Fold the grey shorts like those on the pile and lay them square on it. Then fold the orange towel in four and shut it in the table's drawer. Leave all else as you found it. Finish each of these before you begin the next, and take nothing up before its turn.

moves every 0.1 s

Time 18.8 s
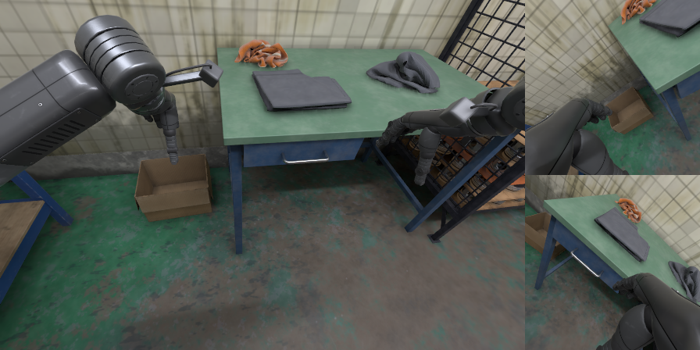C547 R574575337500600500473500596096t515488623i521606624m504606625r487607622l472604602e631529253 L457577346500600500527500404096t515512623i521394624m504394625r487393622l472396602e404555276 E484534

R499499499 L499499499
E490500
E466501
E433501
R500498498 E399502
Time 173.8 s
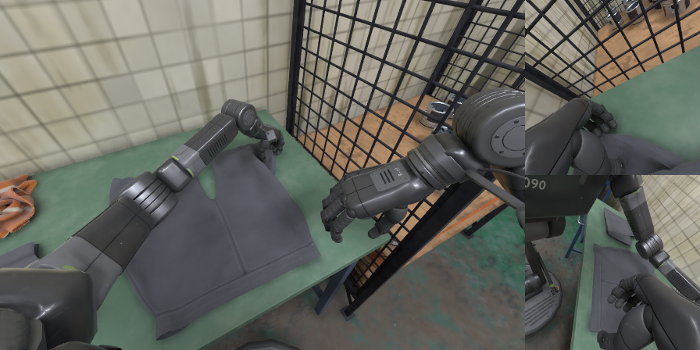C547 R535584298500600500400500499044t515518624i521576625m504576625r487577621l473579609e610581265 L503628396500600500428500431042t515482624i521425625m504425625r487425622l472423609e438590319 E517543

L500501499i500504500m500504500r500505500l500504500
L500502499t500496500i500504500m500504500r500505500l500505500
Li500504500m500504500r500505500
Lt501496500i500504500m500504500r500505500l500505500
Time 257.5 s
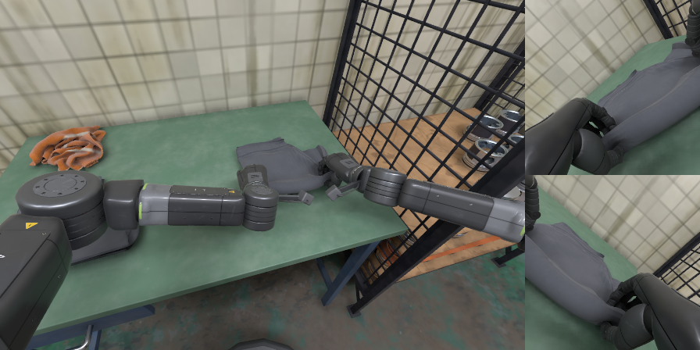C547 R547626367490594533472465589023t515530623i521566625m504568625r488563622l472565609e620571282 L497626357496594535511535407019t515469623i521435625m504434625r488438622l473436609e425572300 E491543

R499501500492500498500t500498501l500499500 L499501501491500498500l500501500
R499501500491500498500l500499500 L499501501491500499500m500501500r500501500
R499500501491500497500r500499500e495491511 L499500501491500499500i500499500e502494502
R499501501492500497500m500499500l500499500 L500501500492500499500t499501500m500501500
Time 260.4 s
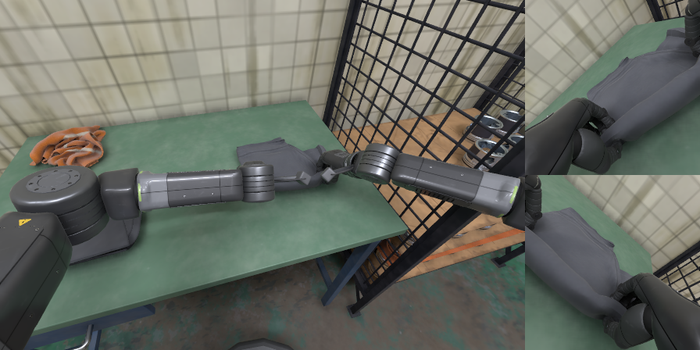C547 R547627368496599514470486594008t516539621i521562624m504563624r488560622l473562609e616567289 L497627358499599515511515402010t516462621i521437624m504436624r488439622l473437609e426570301 E491543

Rt503525488 L499503499
R501504499i499481493m500491497r500498500l500498500 Li500519493m501512496r500503500l500502500
Rt503524488i499480493m500490497r500498500l500498500 Lt503475487i500520493l500503500
R501503498t503524487i500479492l500498500 Li499520493m501512496r500503500
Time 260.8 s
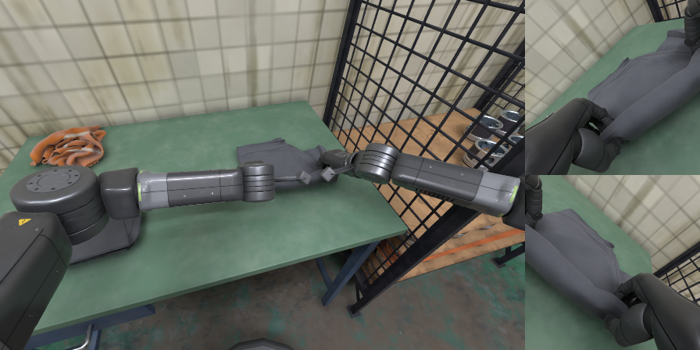C547 R547627368496599514470485594004t516543620i520563625m504562624r488558622l473560609e616567290 L497627358499599515511515402006t517458621i522437625m504437625r488440622l472439609e426569301 E491543

Ri500479492m500489497 L499503498m500512496r500503499l500502500
Rt504525486i500478492r500498500l500499500 Lt502474486i498520492m500513495
Rl500499500 Ll500501500
Rt503526486m501489496 L499503499i499521492r500502500
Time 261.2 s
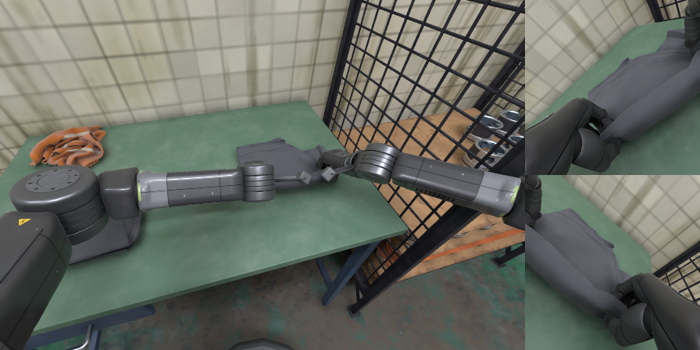C547 R547627368496599514470485594004t518542621i524561625m504561625r488556622l473558609e617567289 L497626358499599515511515402006t516458621i520438625m504437625r488442622l472442609e426569301 E491543

Rr500498499l500498500 Lt503473486
Rt502527486i496478492m501488496 L499503498
L499503498l500501500
Ri496478491 Lm500513495r500502499
Rt503528485i498477491m501487495r500498500l500499500
hold
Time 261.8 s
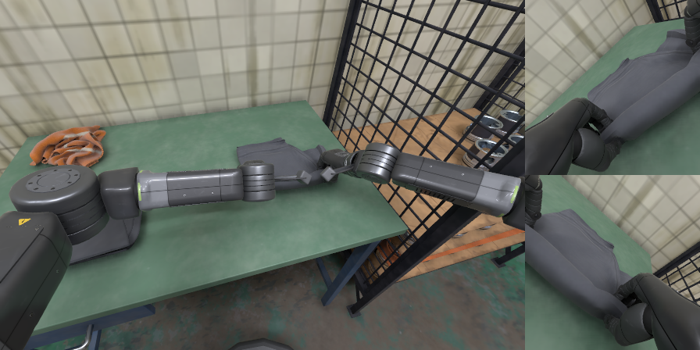C547 R547627368496599514470485594004t516542621i520562626m504560625r487555622l472556609e617567289 L497626358499599515511515402005t516458621i519438625m503438625r487443622l472442609e426569301 E491543

R501503499l500499500 Lt504472485i501522492
R501500498t502529484l500499500 L498500498r500502500
R500496498500501500500t502529484i496477490r500499500 L498496499500500501500m501513495
R500490499 L498490499m501513495l500501500
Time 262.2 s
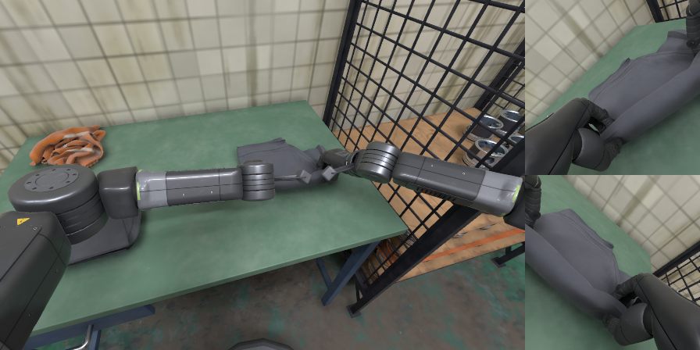C547 R547626368496599514470486594003t518542622i524561626m505560626r487554622l472555609e617567289 L497625358498599515511515402004t517458621i522438626m503439625r487443622l472442609e425569301 E491543

R499483500501500500500 L499484499501500500500i498522491m501513495r500502499
R499479500502500501500t502530484r500499500 L498480500501500500500t503471485r500503499
R498478501 L498480501501500500500l500501500
R498479502502500500500m500487494r500499500l500499500 L498479501502500500500m501512495e498488501
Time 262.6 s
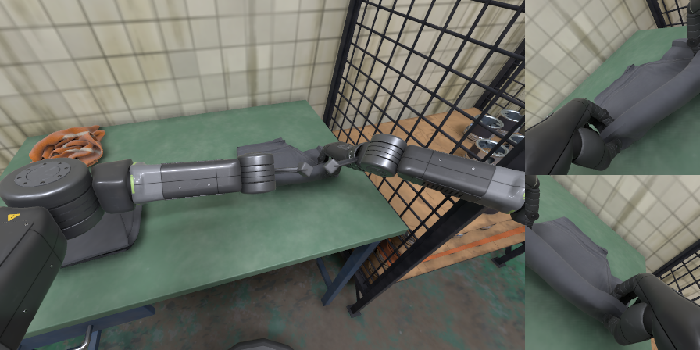C547 R547619368495599515471484594003t518542622i525560626m505560626r487554622l472555609e617565288 L496619358498599516511516402003t517457622i523439626m504440626r487444622l472444609e424566301 E491543

R497479503502500500500r500498499 L498479502503500500500i497523491m501513495l500501500e499487501
R497480503502500501500 L497479504t502471484
R497480504502500501500i494477490 L497481504502500500500r501503500l500501500
R497480505 L497481505502500500500t503470483i502524490m500513494
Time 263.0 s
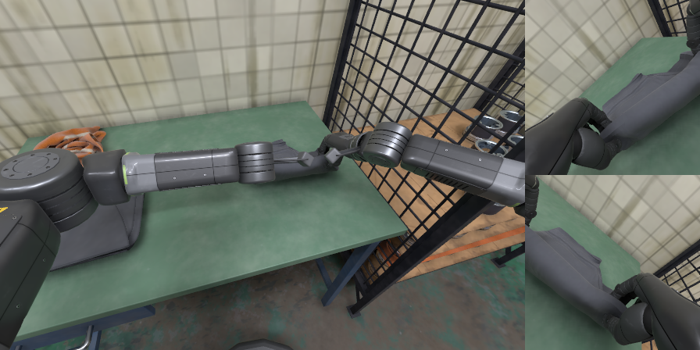C547 R546612370494598518471481594003t518542622i526560626m505560626r487553622l472554609e617563289 L496612360498598519511519402002t517457622i517439626m504441626r487445622l472445609e424562301 E491543

R497480506502500500500 L497481505502500501500l501501500
R496481505502500500500i492478491 L497481506
R497480506502500500500t502531483 L497480505502500500500r500502499
R497480506502500501500 L497480505l500501500
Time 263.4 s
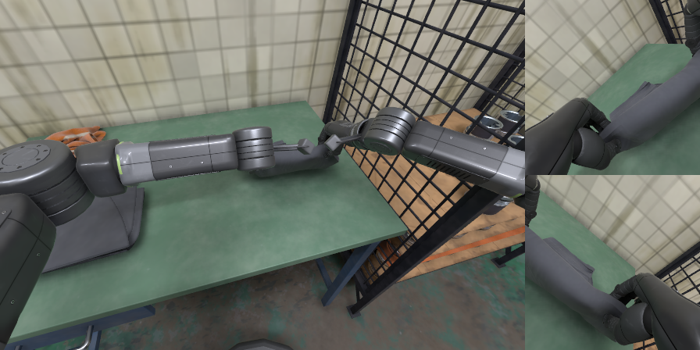C547 R545605373494598520471479593003t518542622i526560626m505560626r487553622l472554609e616561290 L495605362497598521511521403002t516457622i516439626m503441626r488446622l473445609e423558302 E491543

R497480506i495476490m500486494l500499500 L496480505502500500500e499488501
R497481506502500500500e497493505 L497481506e500488501
R496481506r500499500 L497481506502500500500e501489501
R496480506502500500500t502532483r500498500 L497480506
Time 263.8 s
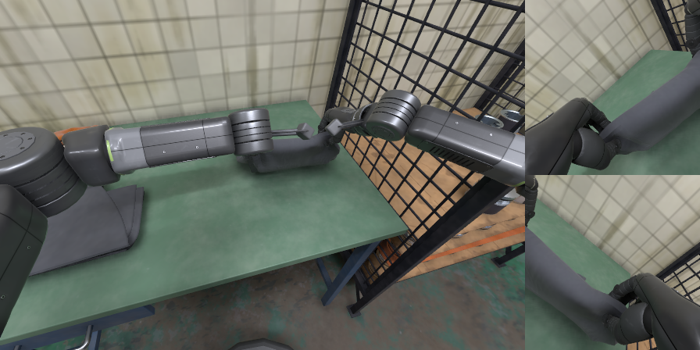C547 R544596376493597522471477593003t518542622i528559626m505560627r487553622l472553609e615558292 L494596365497597523510523403002t516457622i516439626m503441626r487446622l472446609e423553302 E491543

R496482505m499485493 L496481505
R497485504t502532482 L497485504501500500500
R498489503l500499500 L498490502m501513494
R499493501501500500500 L499494500501500500500
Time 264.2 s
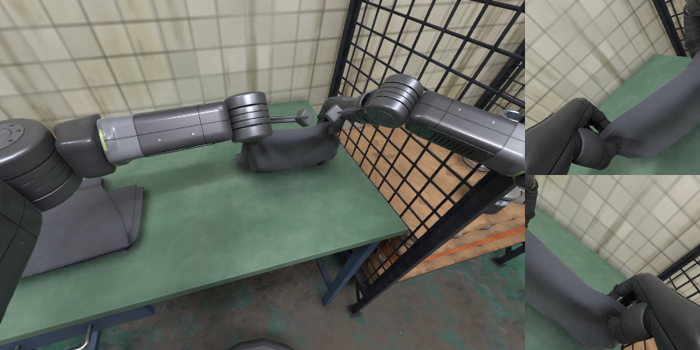C547 R543591378493597523471476593003t517542623i528558626m503560627r487551622l472553609e614557294 L493591367497597524510524404002t516457622i516439626m503441626r487446622l472446609e423551302 E491543

Rt503533482m502485493 L499496499
hold
hold
hold
hold
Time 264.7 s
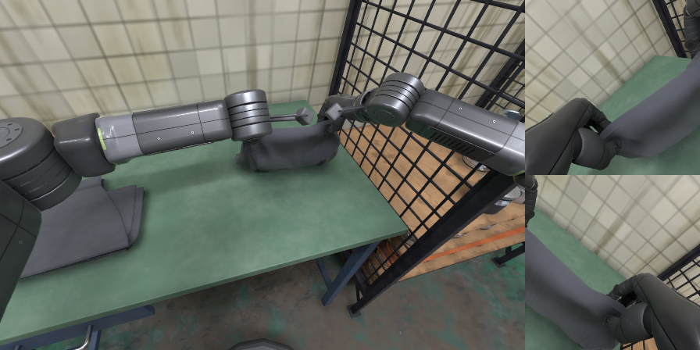C547 R543590378493597524471475593003t518542623i528559626m504560627r487551622l472552609e614557294 L493590367497597525510525404002t516457622i516439626m503441626r487446622l472446609e423550302 E491543

R499495500 L499495500501499500500
R498491502501500500500 L498491502
R497485504502499501500 L497486504502499500500
R496482505503499501500 L496483505503500500500
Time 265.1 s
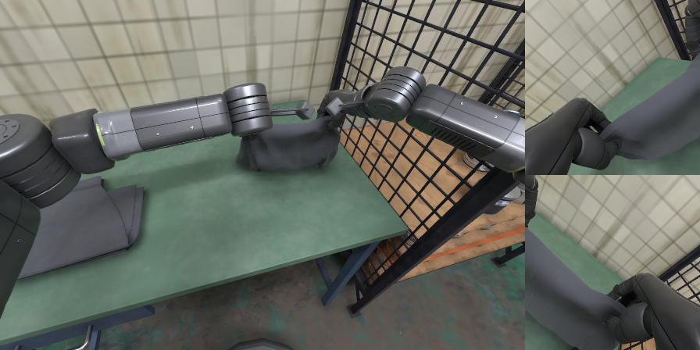C547 R542587380492596525471473592003t518542623i528559626m504560627r487551622l472552609e613556294 L493587369496596526511527404002t516457622i516439626m503441626r487446622l472446609e423549302 E491543

R496479506503499501500 L495480506503500500500
R495480505503500501500 L495480506503499500500
R495480505503500501500 L494480506503499500500
R495480506503500501500 L495480505504499500500e500488499
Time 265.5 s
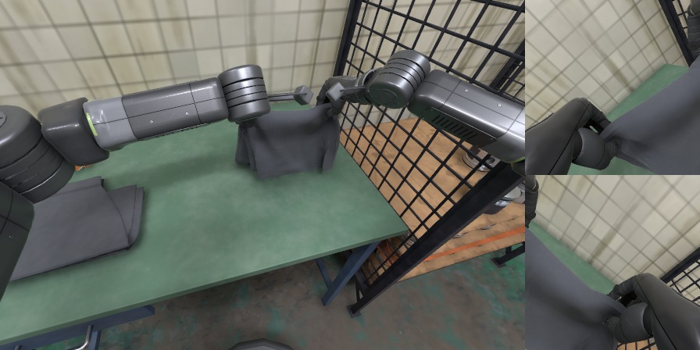C547 R541580382491595529471470591003t518542623i528559626m504560627r487551622l472552609e612554296 L491580372496595530512530405002t516457622i516439626m503441626r487446622l472446609e423546301 E491543

R495479506503499501500 L494480505504500500500
R494479506503499501500 L494480505504500500500
R494480506504499501500 L493480505503499500500
R493480506504500501500 L494480505503499500500
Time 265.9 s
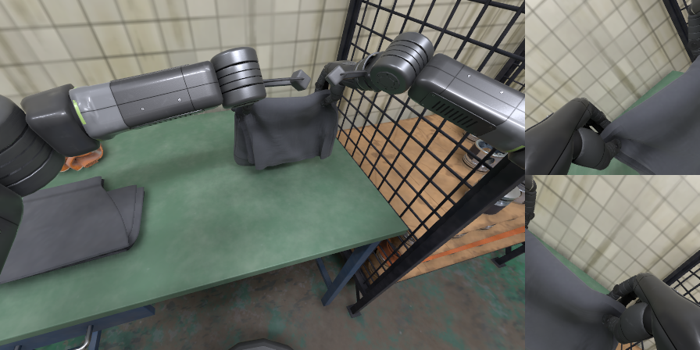C547 R539572386489594533471465589003t518542623i528559626m504560627r487551622l472552609e610553298 L489572375496594535512535407002t516457622i516439626m503441626r487446622l472446609e422542301 E491543

R492481506504499501500e495492505 L493481505503499501500
R492482505e492492507 L492482504503499501500
R490482504502499500500e492494507 L489483502503498500500
R486483503502498500500e489495509 L487482500
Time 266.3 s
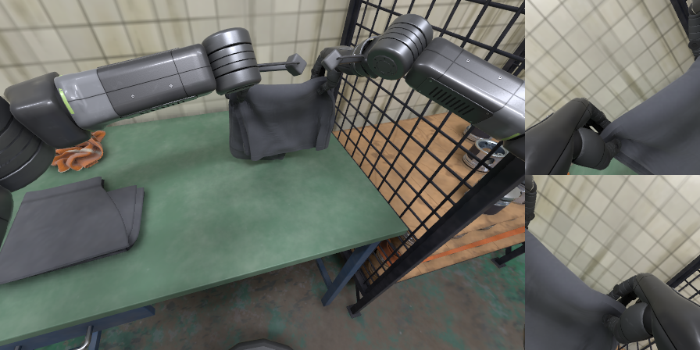C547 R536566389487593536470462588003t518542623i528559626m504560627r487551622l472552609e607550300 L486566377494592538513538409002t516457622i516439626m503441626r487446622l472446609e421539300 E491543

R484486501e489496509 L485486499502498500500
R483486500502498501500e490495508 L483485498
R482488499 L482489497501499500500
R481489498501499500500 L482489496501499500500
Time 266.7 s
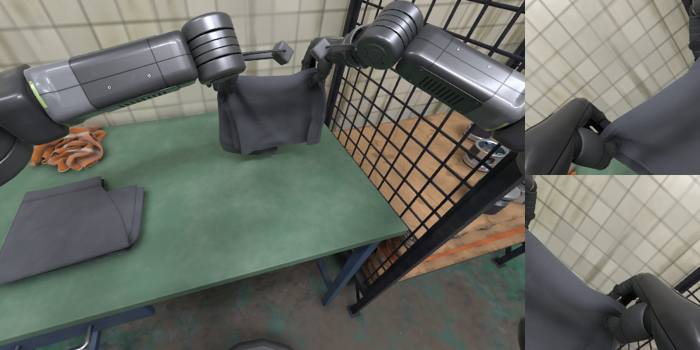C547 R528560389486592537468460586003t518542623i528559626m504560627r487551622l472552609e604548303 L479560377494592539515540410002t516457622i516439626m503441626r487446622l472446609e416537298 E491543

R480489498501499500500 L481489496501498500500
R481490497 L481490495
R481490497501499500500 L481490495501499500500
R481491497501499500500 L481491495501499500500
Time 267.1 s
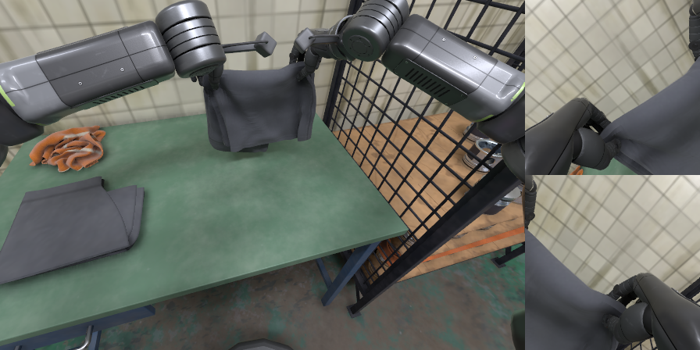C547 R521557389485592538467460585003t518542623i528559626m504560627r487551622l472552609e599547307 L472557375493591540516541410002t516457622i516439626m503441626r487446622l472446609e411537296 E491543

R480491497501498500500 L480491495501499500500e485496492
R480492496 L480492494501499500500e486495492
R480492496501499501500 L481493494501499500500
R481493496 L481493494
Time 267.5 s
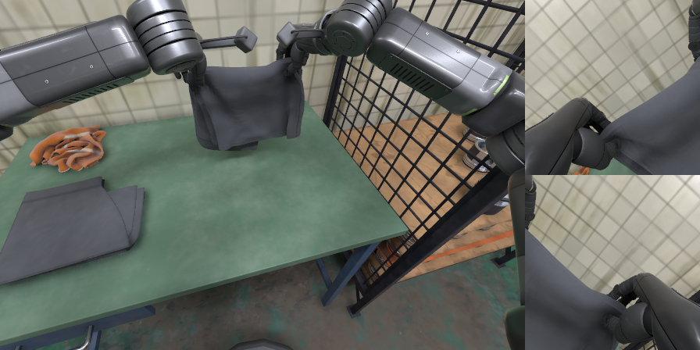C547 R513554388484591538466459585003t518542623i528559626m504560627r487551622l472552609e594545310 L464555374492591541518542411002t516457622i516439626m503441626r487446622l472446609e405535293 E491543

R485493497501499500500 L484494495501499500500
R489495498 L489495496
R494497498
R498498498
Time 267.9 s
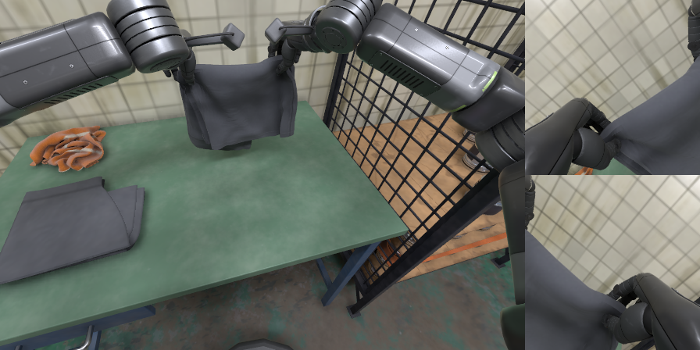C547 R509553388484591538465458584003t518542623i528559626m504560627r487551622l472552609e591545311 L460553373492591542518542411002t516457622i516439626m503441626r487446622l472446609e401536291 E491543

L500498499
hold
R500498498501500500500
hold
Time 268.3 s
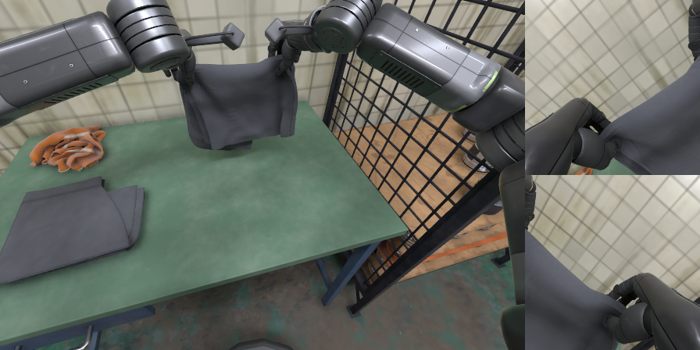C547 R509553388484591539465458584003t518542623i528559626m504560627r487551622l472552609e591544311 L460553373492591542518542411002t516457622i516439626m503441626r487446622l472446609e401536291 E491543

R500499499
hold
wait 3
L500498498
L500498497
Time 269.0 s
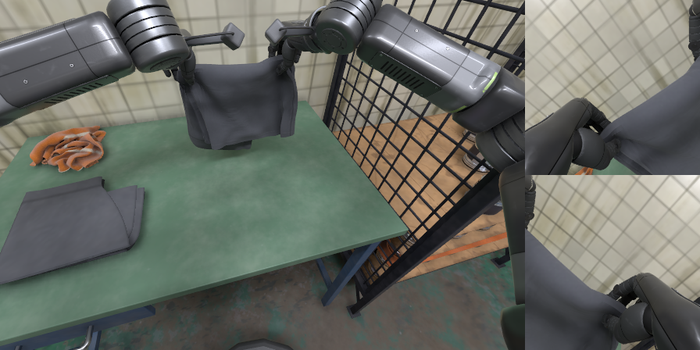C547 R509553388484591539465458584003t518542623i528559626m504560627r487551622l472552609e591545311 L460553373492591542518542411002t516457622i516439626m503441626r487446622l472446609e401535291 E491543

hold
hold
hold
hold
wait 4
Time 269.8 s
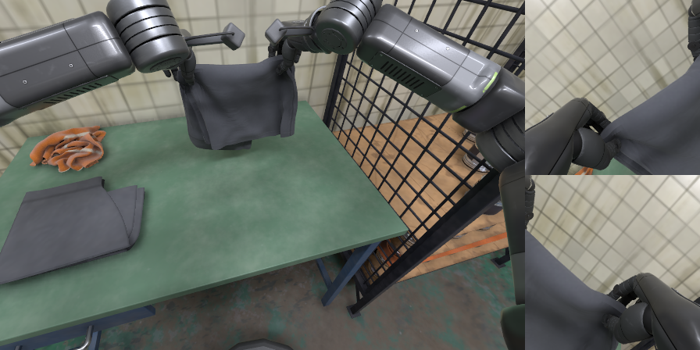C547 R509553388484591539465458584003t518542623i528559626m504560627r487551622l472552609e591545311 L460553373492591542518542411002t516457622i516439626m503441626r487446622l472446609e401535291 E491543

B500505501
B500514502
B500526504
B500536506
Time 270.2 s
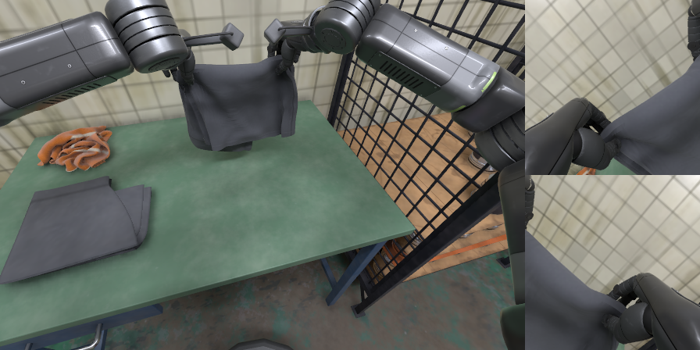C547 R508553388483591539466458584003t518542623i528559626m504560627r487551622l472552609e591545311 L460553372491591542518543411002t516457622i516439626m503441626r487446622l473446609e401535291 E491543

B500545508
B500553509
B500559510
L501498499 B499563511
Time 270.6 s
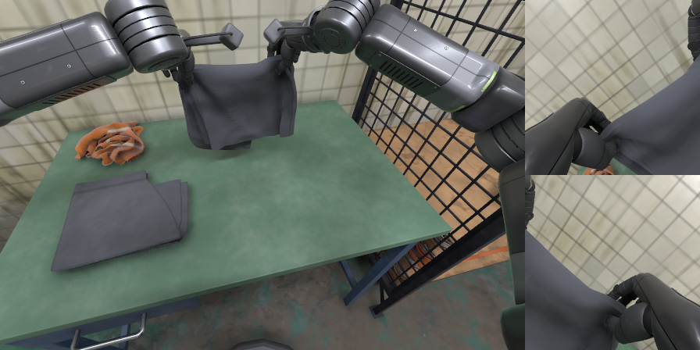C547 R509553388484591539465458584003t518542623i528559626m504560627r487551622l472552609e594545311 L460553372492591542518542411002t516457622i516439626m503441626r487446622l472446609e404536291 E491543

B499566512
B499568512
B500568511
B500565511
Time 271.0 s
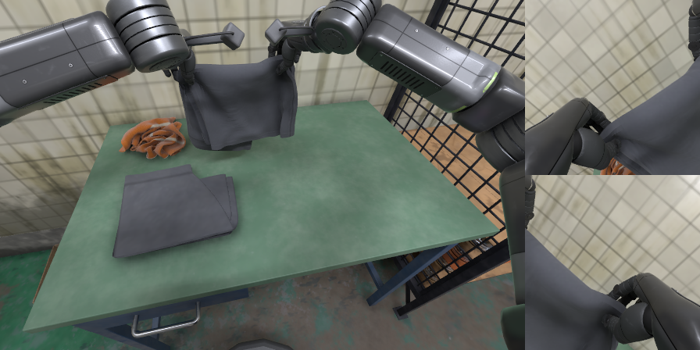C547 R509553388484591539465458584003t518542623i528559626m504560627r487551622l472552609e595545311 L460553373492591542518543411002t516457622i516439626m503441626r487446622l472446609e405535292 E491543

B500562511
B499556510
B499549508
B500540507
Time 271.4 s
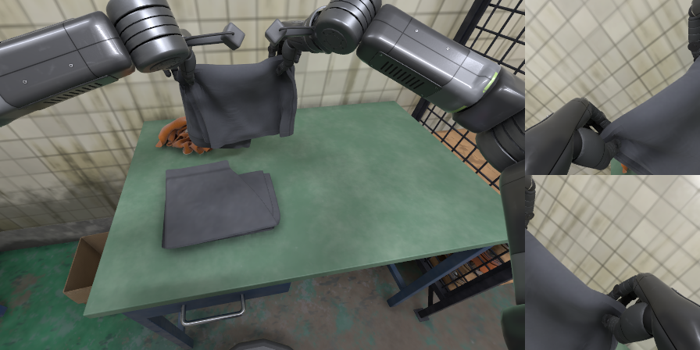C547 R510553388484591539465458584003t518542623i528559626m504560627r487551622l472552609e595545311 L461553373492591542518542411002t516457622i516439626m503441626r487446622l472446609e405535291 E492543

B500531505
B500521504
B500510502
hold
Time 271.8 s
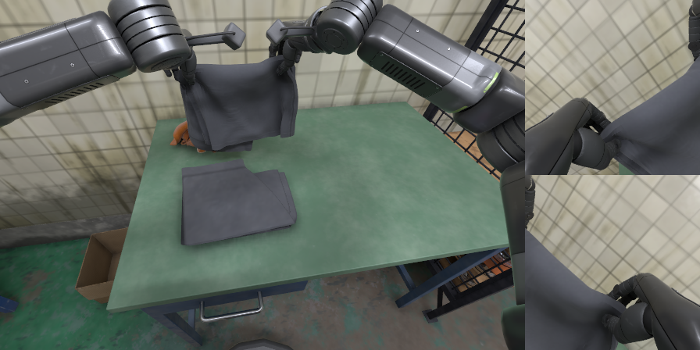C547 R510553388484591539465458584003t518542623i528559626m504560627r487551622l472552609e593545311 L461553373492591542518542411002t516457622i516439626m503441626r487446622l472446609e403535291 E492543

hold
hold
L498498498500499500500
hold
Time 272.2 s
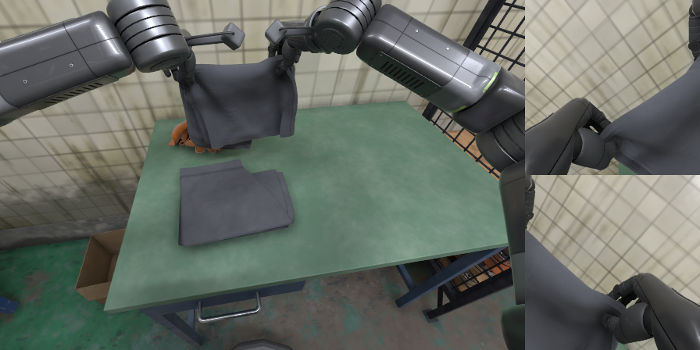C547 R509553388484591539465458584003t518542623i528559626m504560627r487551622l472552609e591545311 L460553373491591541519542411002t516457622i516439626m503441626r487446622l472446609e401535291 E491543

hold
hold
hold
hold
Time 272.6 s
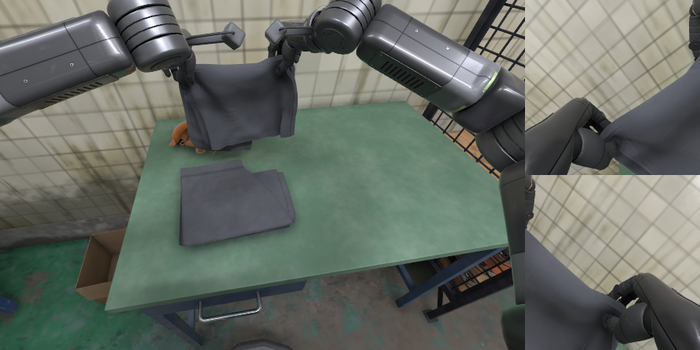C547 R509553388484591539465458584003t518542623i528559626m504560627r487551622l472552609e591545311 L460553373491591541519542411002t516457622i516439626m503441626r487446622l472446609e401535291 E491543

hold
hold
hold
hold
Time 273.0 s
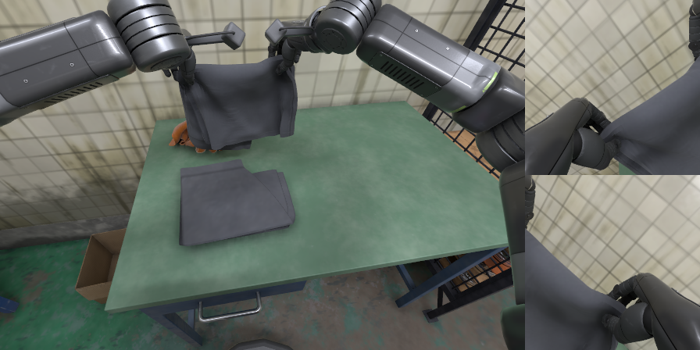C547 R509553388484591539465458584003t518542623i528559626m504560627r487551622l472552609e591545311 L460553373491591541519542411002t516457622i516439626m503441626r487446622l472446609e402535291 E491543

hold
hold
hold
R497499499 L497499500
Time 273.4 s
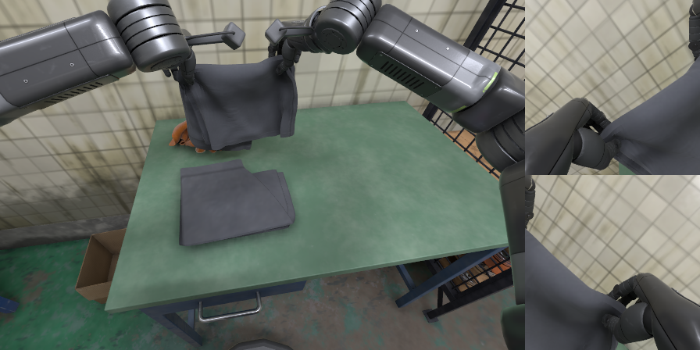C547 R509553388484591539465458584003t518542623i528559626m504560627r487551622l472552609e591545311 L460553373491591541519542411002t516457622i516439626m503441626r487446622l472446609e401535291 E491543

R495500499 L494500501
R491501500501501500500 L490501503501501500500
R489501501501502500500 L487502504501502500500
R487502501501502500500 L486502505501502500500
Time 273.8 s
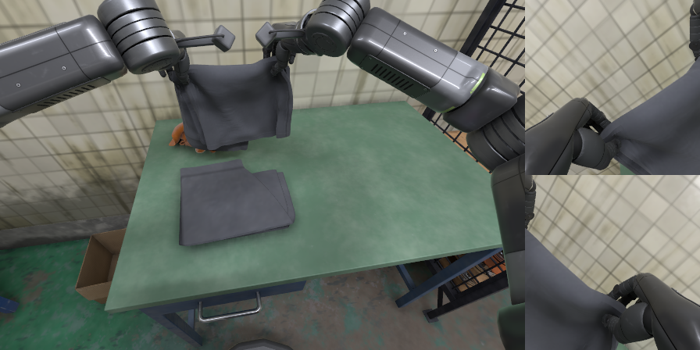C547 R506554388484590540467457584003t518542623i528559626m504560627r487551622l472552609e589545313 L457554374492590542517543411002t516457622i516439626m503441626r487446622l472446609e399537290 E491543

R487502500501502500500 L486502505501502500500
R488503500 L486502505
R488502500502502501500 L487503505502502500500
R488503501502502501500 L487503505502502500500
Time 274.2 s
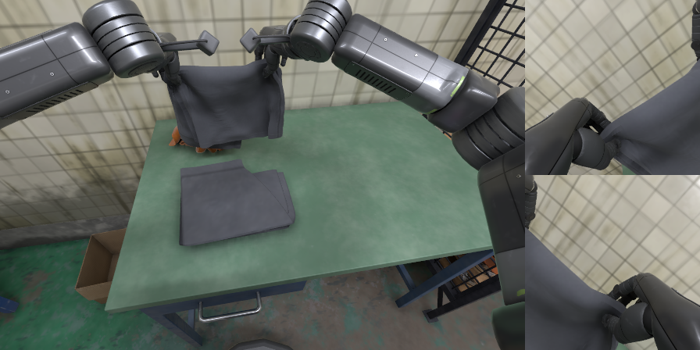C547 R501556389485590542470456584003t518542623i528559626m504560627r487551622l472552609e585546314 L451556377493590544514544412002t516457622i516439626m503441626r487446622l472446609e396539288 E491543

R488503500502502500500 L487504505501502500500
R489504501501502500500 L487504505501502500500
R489505500502502501500 L488505504502503500500
R491508499502503501500 L491507502502503501500
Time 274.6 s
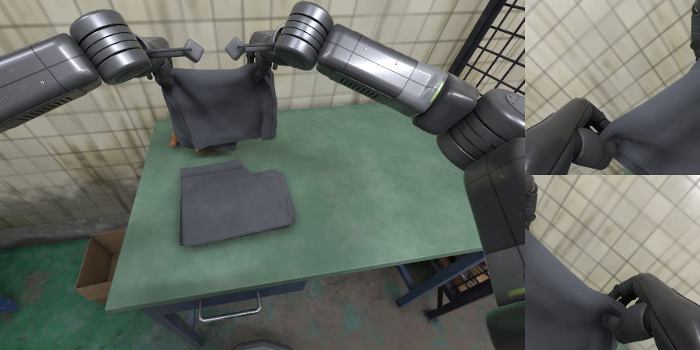C547 R496558390486589544473454584003t518542623i529559626m504560627r487551622l472552609e581547316 L446558380495589546511546412002t516457622i516439626m503441626r487446622l472446609e392542285 E491543

R494510498502503500500 L494510501502503500500
R497512498501502500500 L498512499e495507497
R500514498e501505500 L499513498501501500500e496505497
R502514497 L501513496
